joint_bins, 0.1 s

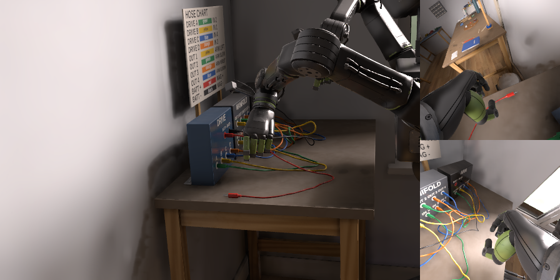R joints 150 15 -113 117 -55 103 -6, 334 -115 220, 24 0 -97, 1 -100 0, 9, tips 18 30 106, 18 64 108, 7 43 74, -10 40 66, -22 39 59. L joints 126 32 -126 106 -86 99 -19, 469 247 102, 19 0 -98, 9 -100 1, 13, tips 18 -27 107, 18 -67 108, 6 -44 74, -10 -40 66, -22 -39 60. Torso joints 256. Base. Camera 137 1486 504, 32 -91 -26, -95 -31 -7

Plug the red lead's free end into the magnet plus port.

128 128 128 128 128 128 128 24 128 128 128 128 128 128 128 128 128 128 128 128 128 128 128 122 131 127 131 121 126 131 34 128 128 128 128 128 128 128 128 128 128 128 128 128 128 128 128 128 128 128
